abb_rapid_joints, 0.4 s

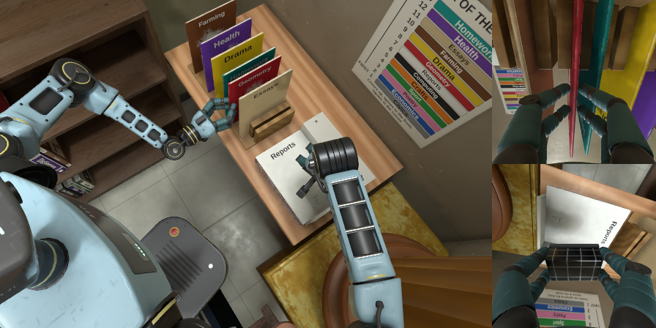R joints 107 51 -107 103 -93 74 143, 547 -209 1024, 27 0 -96, 2 100 0, 67, tips 19 -41 132, 19 42 132, -19 42 132, -19 -41 132. L joints 63 37 -117 97 -49 -72 40, 575 128 899, 99 -17 1, 17 98 -3, 9, tips 19 13 131, 19 -13 131, -19 -13 131, -19 13 131. Torso joints 725. Base. Camera 246 -188 1724, 25 18 -95, 65 -76 3
T_ROB_R: MoveAbsJ [107.3,51.1,-106.8,103.1,-92.7,74.1,143.3], vmax, fine, tool0;
T_ROB_R: g_MoveTo 66.9;
T_ROB_R: Set_thumb [19.1,-41.1,131.9];
T_ROB_R: Set_index [18.6,42.0,131.5];
T_ROB_R: Set_middle [-18.6,41.7,131.5];
T_ROB_R: Set_ring [-18.6,-41.3,131.6];
T_ROB_L: MoveAbsJ [62.7,37.3,-116.7,97.4,-48.5,-72.5,40.3], vmax, fine, tool0;
T_ROB_L: g_MoveTo 9.1;
T_ROB_L: Set_thumb [18.6,12.6,131.0];
T_ROB_L: Set_index [18.6,-12.7,131.2];
T_ROB_L: Set_middle [-18.6,-12.5,131.1];
T_ROB_L: Set_ring [-18.6,13.2,131.0];
Set_torso [725.4];
Set_base [0.0,0.0,0.0];

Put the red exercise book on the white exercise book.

T_ROB_R: MoveAbsJ [107.3,51.1,-106.8,103.1,-92.7,74.1,143.2], vmax, fine, tool0;
T_ROB_R: g_MoveTo 52.2;
T_ROB_R: Set_thumb [19.5,-22.9,130.6];
T_ROB_R: Set_index [16.6,11.0,126.0];
T_ROB_R: Set_middle [-19.6,10.7,126.5];
T_ROB_R: Set_ring [-19.6,-9.9,125.5];
T_ROB_L: MoveAbsJ [63.8,36.0,-117.5,95.8,-47.1,-72.0,41.1], vmax, fine, tool0;
T_ROB_L: g_MoveTo 0.5;
T_ROB_L: Set_thumb [18.6,12.0,131.1];
T_ROB_L: Set_index [18.6,-5.0,131.2];
T_ROB_L: Set_middle [-18.6,-9.8,131.1];
T_ROB_L: Set_ring [-18.6,5.4,131.1];
Set_base [0.0,0.1,0.0];
